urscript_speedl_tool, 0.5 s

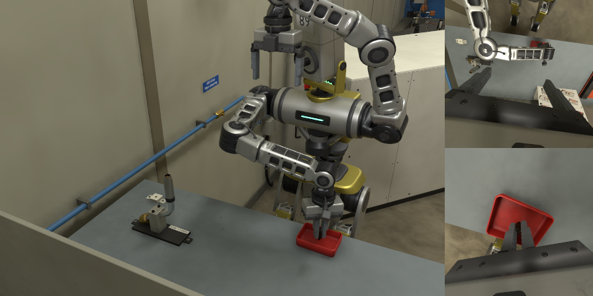R 264 781 916, 0 100 0, -100 0 -10, 11. L 128 304 970, 0 100 0, 82 0 -57, 110. Base. Camera 821, -2 46 89, 100 4 0

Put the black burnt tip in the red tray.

speedl(in_tool([0.000, 0.000, 0.020, 0.00, 0.00, 0.00]), a=5) # right
rq_move(254) # right
speedl(in_tool([0.000, 0.000, 0.000, 0.00, 0.00, 0.00]), a=5) # left
rq_move(0) # left
set_base([0.000, 0.000, 0.000])
